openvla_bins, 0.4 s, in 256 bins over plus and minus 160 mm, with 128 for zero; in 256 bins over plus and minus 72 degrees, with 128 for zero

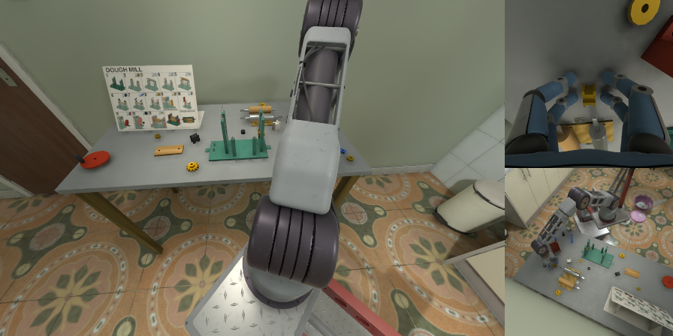R 218 -266 880, -12 67 73, -6 73 -68, 36, tips 18 -26 147, 18 26 147, -18 26 147, -18 -26 147. Base. Head -51 47. Camera 480, 0 -68 -73

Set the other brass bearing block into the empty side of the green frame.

128 130 130 128 128 128 73 128 128 128 128 129 128 128 120 128 128 134 128 128 128 128 128 128
